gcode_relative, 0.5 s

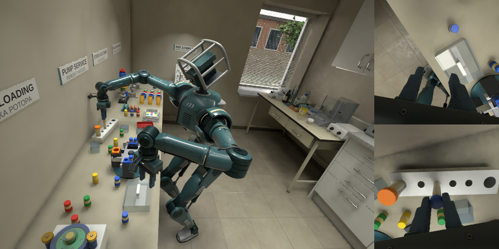R 549 -348 146, 1 0 -100, -29 -96 0, 20. L 408 349 214, -1 0 -100, 49 -87 0, 44. Base. Camera 534 849 762, -41 -78 -48, -91 39 14

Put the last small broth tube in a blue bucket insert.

T1 G91 G1 X-2.4 Y13.5 Z108.7 A0.0 B0.0 C0.0 S16.3
